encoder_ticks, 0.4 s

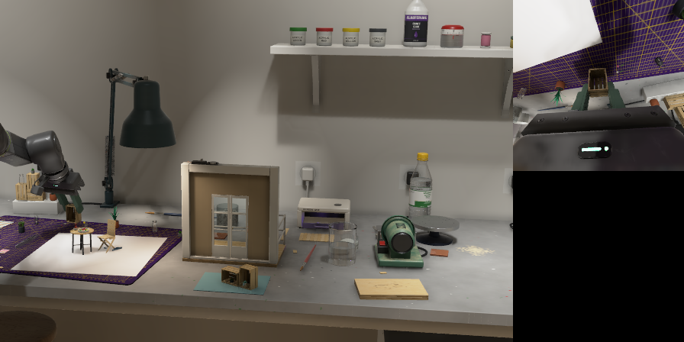R joints -13 45 63 -15 44 29, 773 62 65, 49 -7 -87, 13 99 -1, 33. Torso joints 237. Base. Camera -1122 -943 624, 95 23 -21, 24 -97 1
1897,2565,2764,1876,2551,2378,33,237,0,0,2048

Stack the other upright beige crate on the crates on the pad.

1924,2474,2842,1885,2556,2361,31,237,0,0,2048
